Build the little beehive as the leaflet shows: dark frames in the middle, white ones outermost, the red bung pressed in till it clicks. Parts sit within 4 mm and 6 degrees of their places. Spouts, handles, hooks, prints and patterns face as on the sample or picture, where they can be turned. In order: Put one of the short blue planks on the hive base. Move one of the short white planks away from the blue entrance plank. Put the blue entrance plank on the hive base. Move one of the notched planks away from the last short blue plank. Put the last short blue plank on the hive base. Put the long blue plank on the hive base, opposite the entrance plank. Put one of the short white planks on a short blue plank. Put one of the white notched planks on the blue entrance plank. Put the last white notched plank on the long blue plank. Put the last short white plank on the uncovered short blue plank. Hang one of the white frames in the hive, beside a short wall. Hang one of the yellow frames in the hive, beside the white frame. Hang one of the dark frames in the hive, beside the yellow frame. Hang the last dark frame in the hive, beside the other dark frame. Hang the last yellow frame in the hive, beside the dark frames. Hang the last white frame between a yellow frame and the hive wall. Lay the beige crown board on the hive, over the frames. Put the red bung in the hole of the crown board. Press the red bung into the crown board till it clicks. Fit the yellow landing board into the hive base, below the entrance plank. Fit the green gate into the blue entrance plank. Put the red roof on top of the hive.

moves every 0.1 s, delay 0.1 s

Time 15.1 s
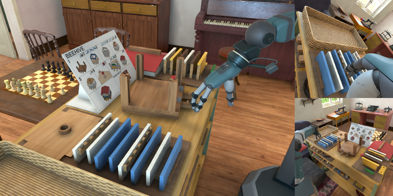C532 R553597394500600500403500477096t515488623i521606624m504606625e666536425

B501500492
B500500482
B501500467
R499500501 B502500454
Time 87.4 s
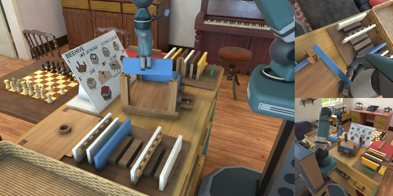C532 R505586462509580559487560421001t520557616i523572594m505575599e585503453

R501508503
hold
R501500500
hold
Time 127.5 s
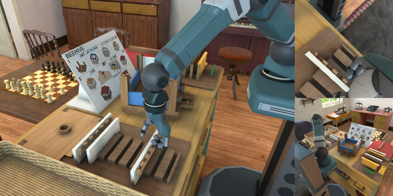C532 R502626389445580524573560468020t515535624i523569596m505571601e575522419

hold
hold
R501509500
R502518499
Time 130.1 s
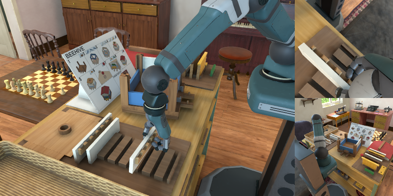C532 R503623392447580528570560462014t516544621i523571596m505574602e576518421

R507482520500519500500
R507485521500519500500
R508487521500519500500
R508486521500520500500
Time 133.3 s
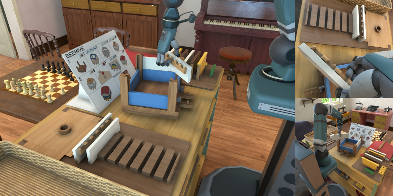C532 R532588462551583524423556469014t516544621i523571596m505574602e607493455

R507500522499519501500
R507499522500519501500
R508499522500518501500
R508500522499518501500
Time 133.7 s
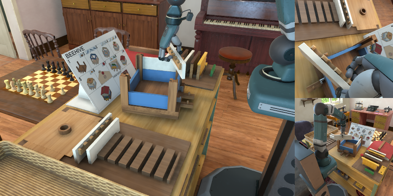C532 R536588472555583506417555494014t516544621i523571596m505574602e610492458

R507502522499519500500
R507503521499517500500
R505507515500512500500
R503509508500507501500
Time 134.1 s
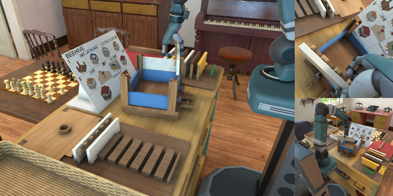C532 R539589480554584491418555515014t516544621i523571596m505574602e611492460

R501507503
hold
hold
hold
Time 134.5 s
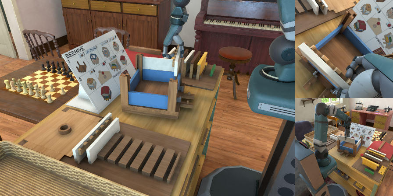C532 R540591482553584489418554518014t516544621i523571596m505574602e611492460

R500502499501501501500
R501505499501502503500
R501506499
R500506499
R500506500
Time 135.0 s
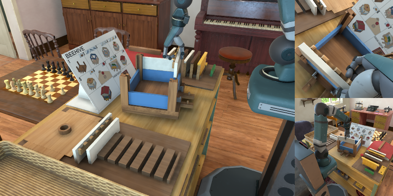C532 R540593481551585489417552520014t516544621i523571596m505574602e611492460

R500505500
R500506500
R500507500
hold
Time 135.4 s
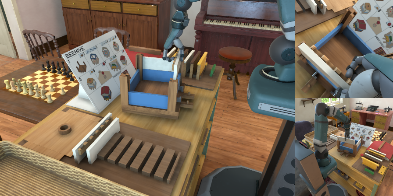C532 R540596481551585489417552520014t516544621i523571596m505574602e610492460

R500501500
hold
hold
R500508500
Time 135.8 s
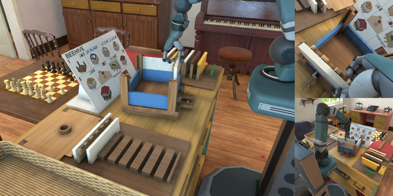C532 R540597481551585489417552520014t516544621i523571596m505574602e610492460

R501517500
R500522500500501500500
R500524500
R500525500
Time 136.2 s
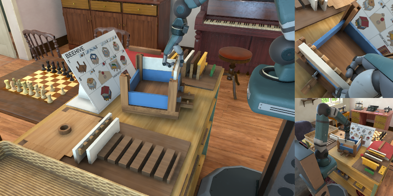C532 R540603481551585489417552520014t516544621i523571596m505574602e607493461

R500524500
R501518500
R501511500
R500505500
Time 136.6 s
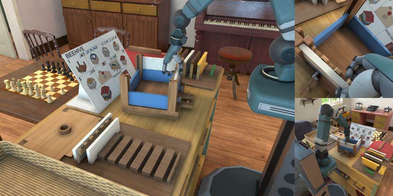C532 R540613481551585488417552520014t516544621i523571597m505574602e601496463

hold
hold
hold
Rt498486504i500499500m500499500
Rt499486504
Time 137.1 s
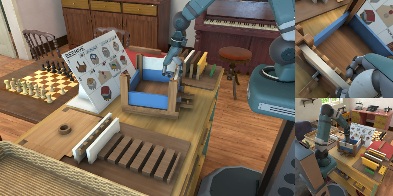C532 R540614481551585489417552520014t516544621i523571596m505574602e601496463

Rt500486504
Rt499488502i500501500m500501500
Rt498492501
Rt498497500
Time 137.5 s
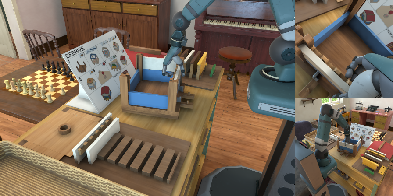C532 R540614481551585489417552520031t515526626i523570596m505574602e601496463

Rt500505499
Rt501509499
Rt501509499
Rt501507499
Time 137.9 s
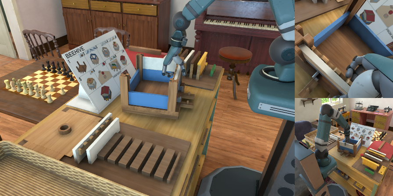C532 R540614481551585489417552520027t515531625i523571596m505574602e601496463

hold
Rt500503500
R500498500t500502500
R499489500
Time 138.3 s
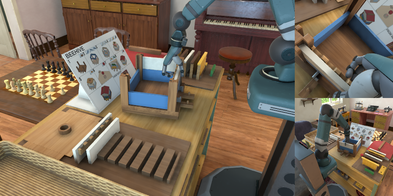C532 R540614481551585489417552520021t515536625i523571596m505574602e601496463

R498478500
R498465499
R494459495
R482467485499501500500
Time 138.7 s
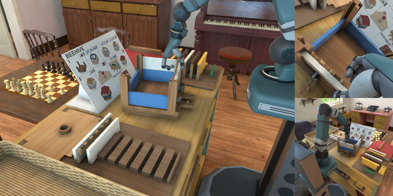C532 R538600480550586489417552521021t515537624i523571596m505574602e607493461

R470481475499502500500
R462495469499502500500
R459503467499503500500
R459507466499503501500
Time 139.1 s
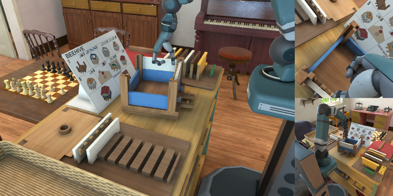C532 R523596469550585486418552522021t515537624i523571596m505574602e599496459

R459508465499503501500
R459508465499503501500
R459508466499503501500
R460512467499503501500
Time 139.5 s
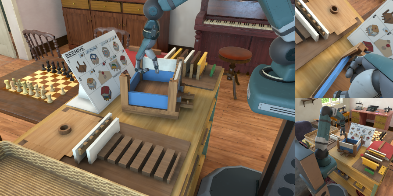C532 R508599456549585483418552524021t515537624i523571596m505574602e589501456

R461517467
R462522468499502501500
R463525469499503501500
R464526470499503501500
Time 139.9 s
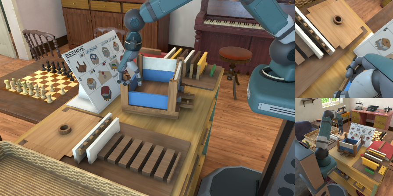C532 R491606443548585480419552526021t515537624i523571596m505574602e575512451

R463527470499503501500
R463527470499503501500
R464526470
R467524473499502501500
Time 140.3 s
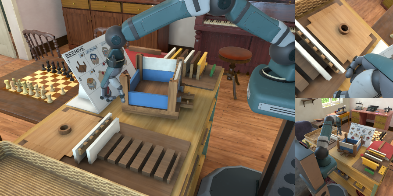C532 R473619428547585477420552529021t515537624i523571596m505574602e558535444

R471521477499502501500
R478516483499502501500
R486511488
R493505495
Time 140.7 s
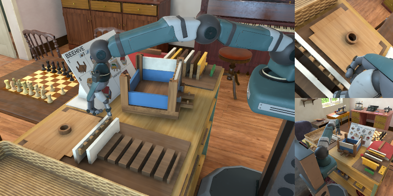C532 R464626420546585475420552530021t515537624i523571596m505574602e551555440

hold
hold
hold
Rt500505499
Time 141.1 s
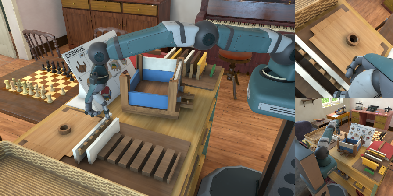C532 R463626420546585475420552530021t515537624i523571596m505574602e551557440

hold
hold
hold
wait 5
R500508499
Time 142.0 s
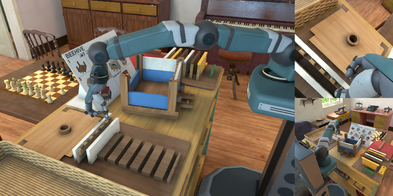C532 R463626420546585475420552530016t515542624i523571596m505574602e551557440

R499517498
R499523498
R500524499
R501519500
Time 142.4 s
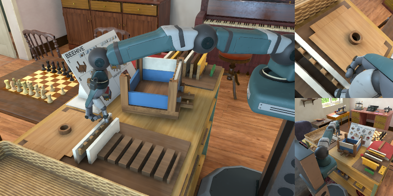C532 R463632420546585475420552530016t515542624i523571596m505574602e550560440

R501513500
R500507500
hold
hold
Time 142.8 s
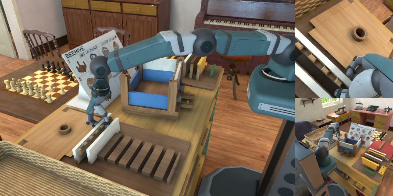C532 R463638419546585475420552530016t515542624i523571596m505574602e550563440

hold
Rt504519491
Rt505521490
Rt504520490i500499500
Rt504520489
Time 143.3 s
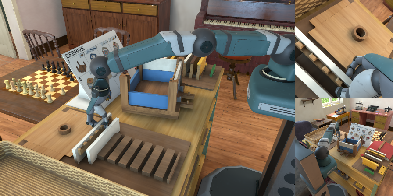C532 R463638420546585475420552530013t517546622i523573596m505575602e550563440

Rm500498500
hold
Rt505519489
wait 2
R503500507500500499500
